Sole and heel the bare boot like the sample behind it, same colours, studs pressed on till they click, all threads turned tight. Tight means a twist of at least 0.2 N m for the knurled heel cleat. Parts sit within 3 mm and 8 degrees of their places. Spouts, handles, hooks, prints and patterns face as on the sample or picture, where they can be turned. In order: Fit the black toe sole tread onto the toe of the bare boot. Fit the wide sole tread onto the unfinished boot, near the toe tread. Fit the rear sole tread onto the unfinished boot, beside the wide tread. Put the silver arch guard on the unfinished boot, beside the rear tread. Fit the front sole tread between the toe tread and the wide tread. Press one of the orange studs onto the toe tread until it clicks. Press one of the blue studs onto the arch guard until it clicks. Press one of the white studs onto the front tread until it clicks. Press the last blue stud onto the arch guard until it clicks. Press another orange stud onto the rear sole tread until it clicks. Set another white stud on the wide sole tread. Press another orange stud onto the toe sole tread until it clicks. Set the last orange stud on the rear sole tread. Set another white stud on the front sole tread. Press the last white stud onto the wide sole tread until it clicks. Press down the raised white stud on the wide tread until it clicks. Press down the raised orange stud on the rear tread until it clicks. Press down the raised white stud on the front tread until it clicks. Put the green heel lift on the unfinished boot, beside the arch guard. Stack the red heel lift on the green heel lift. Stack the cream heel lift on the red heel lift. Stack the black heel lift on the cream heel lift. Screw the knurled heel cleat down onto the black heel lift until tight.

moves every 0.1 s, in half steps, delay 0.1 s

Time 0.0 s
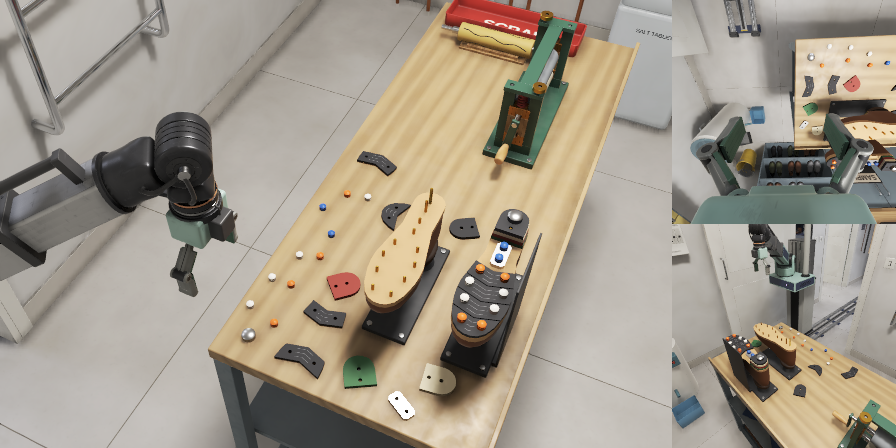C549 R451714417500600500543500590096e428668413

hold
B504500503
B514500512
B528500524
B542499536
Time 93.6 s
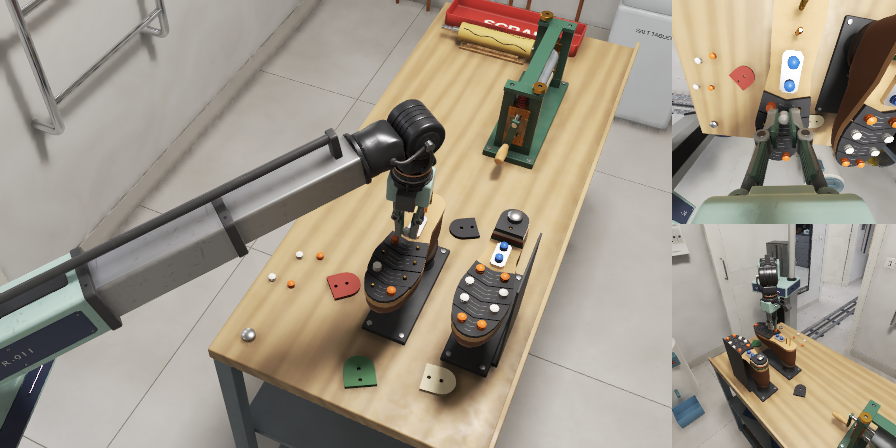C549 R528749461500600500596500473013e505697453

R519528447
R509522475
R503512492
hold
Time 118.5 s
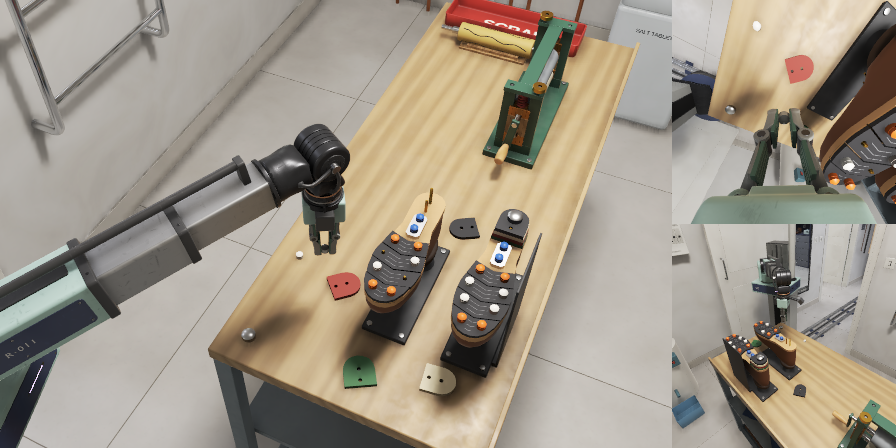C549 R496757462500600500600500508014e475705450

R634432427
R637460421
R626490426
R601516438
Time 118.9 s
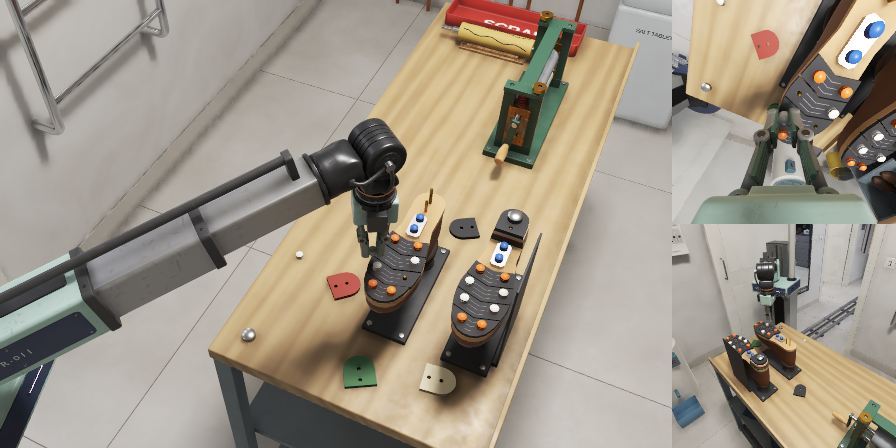C549 R517749450500600500600500508014e495697441

R568528458
R536526477
hold
R503508497
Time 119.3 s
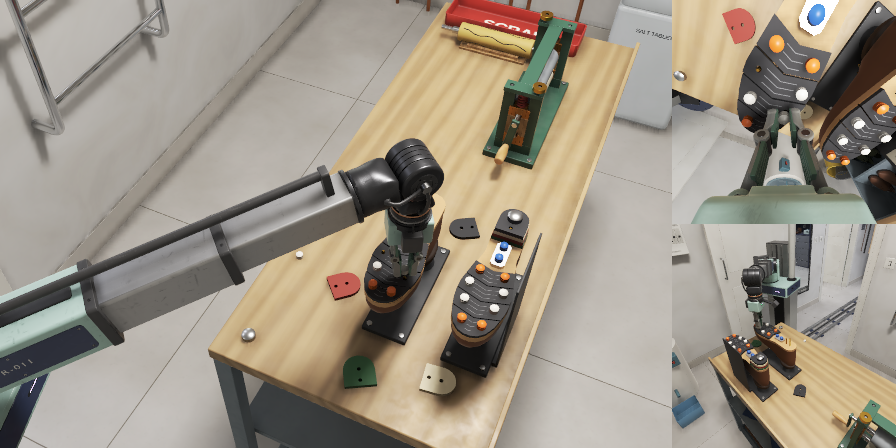C549 R525753445500600500600500508014e502700437

hold
hold
hold
R500504500503502500500
R499508499
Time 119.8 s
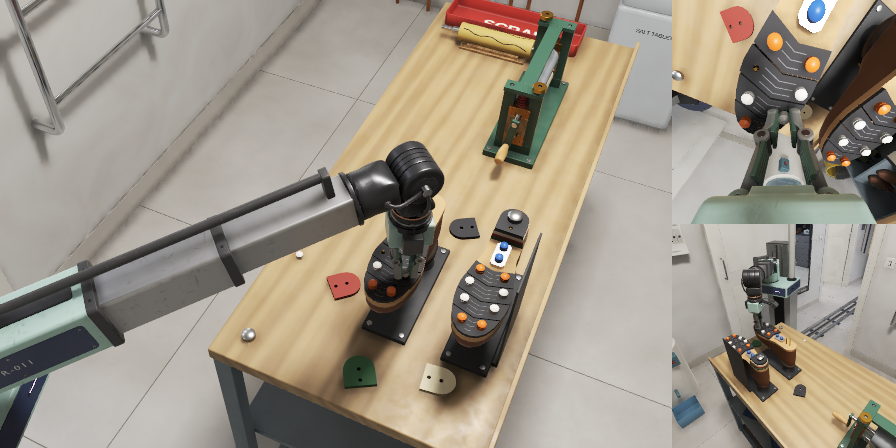C549 R525753445500600500600500508014e503701436

R500514497
R500520500
R500526500
R500528500
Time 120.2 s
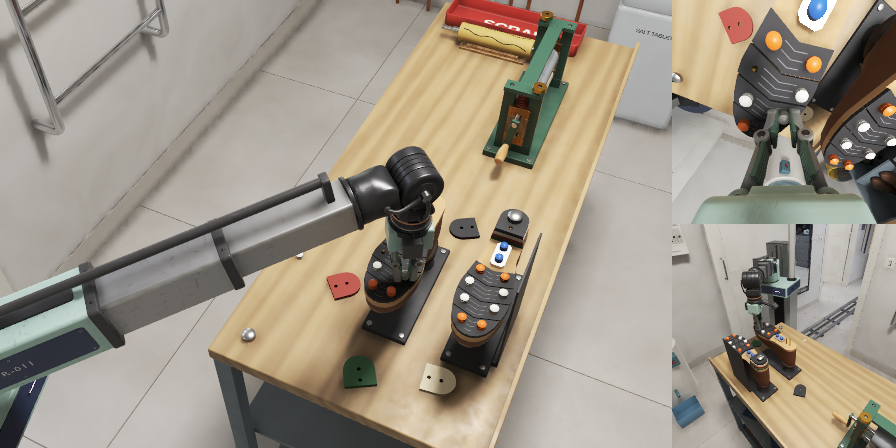C549 R525755445500600501600500507014e503702435

R500526500
R500522500
R501512501
R501500501
R501498501
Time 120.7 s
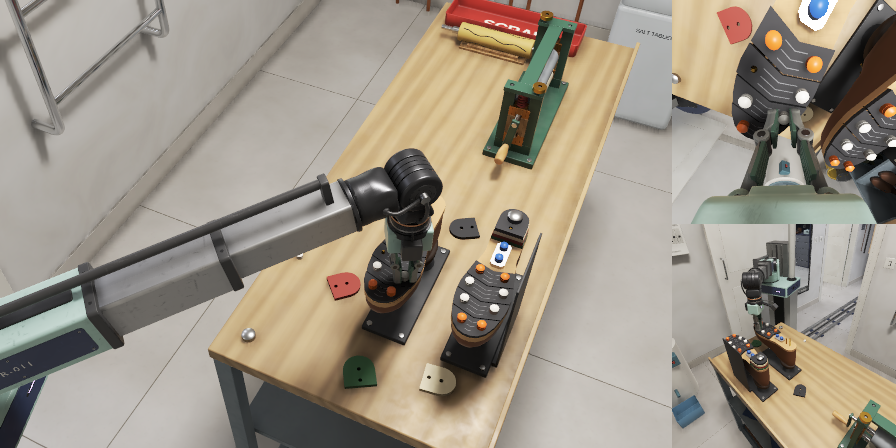C549 R525756444500600501600500507014e503703435

hold
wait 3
R500500500500500500515
hold
hold
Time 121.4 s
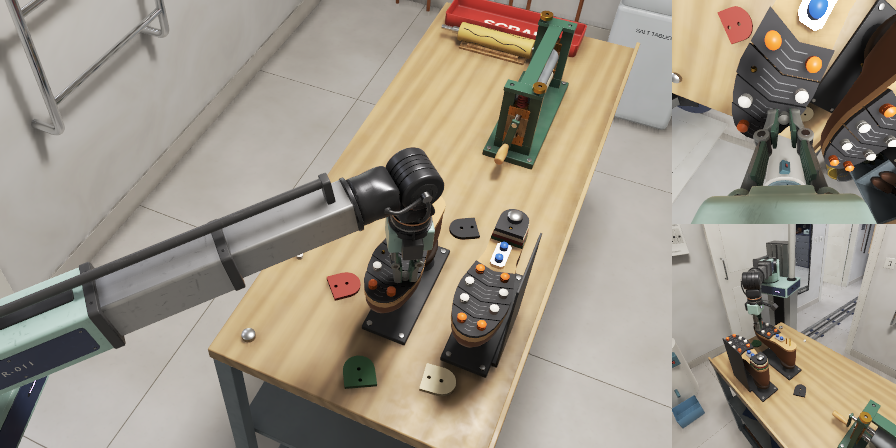C549 R526756445500600501600500507014e503703435

hold
hold
hold
R500494500
R500482500
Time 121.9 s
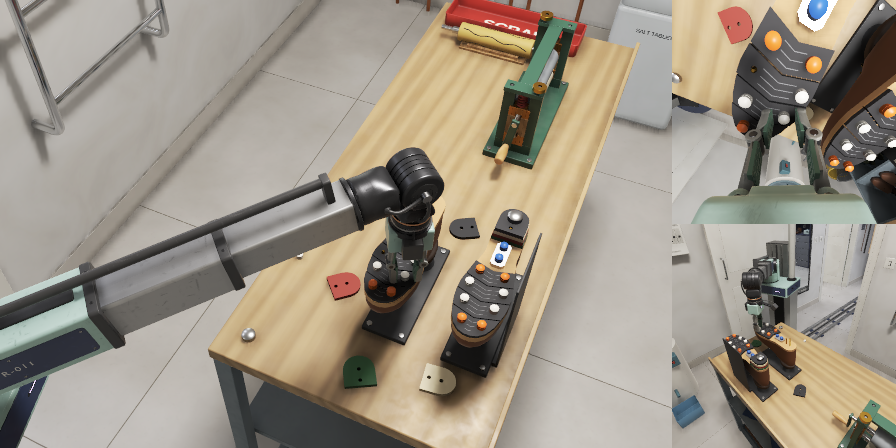C549 R526756445500600501600500507029e503703435

R494470505
R484460515500502500500
R461464534500506500500
R433476560500510500500
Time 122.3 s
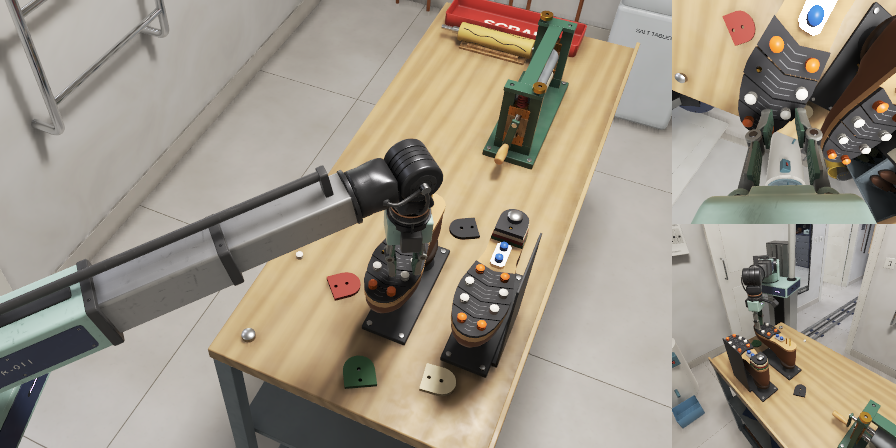C549 R524751446500600501600500507029e502699436

R408498580500514500500
R393520597500518500500
R389544601500520500500
R390564602500522500500
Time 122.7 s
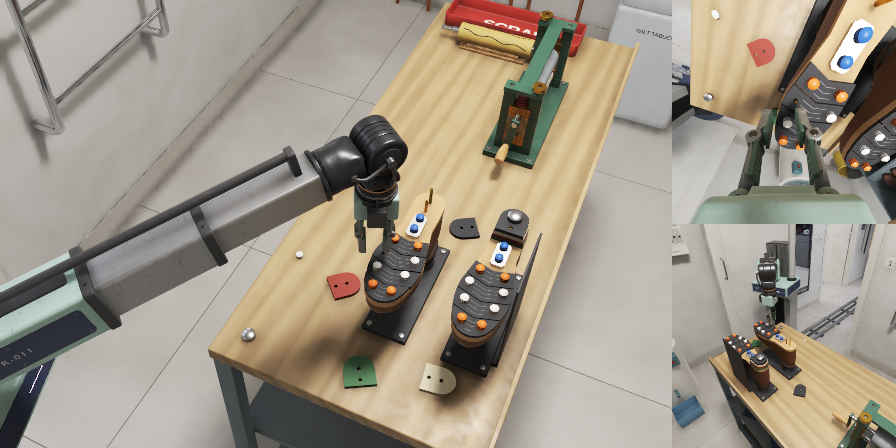C549 R510751459500600500600500499029e490698446

R395580598500522500500
R402592594500520500500
R406602590500520500500
R411610586501520501500
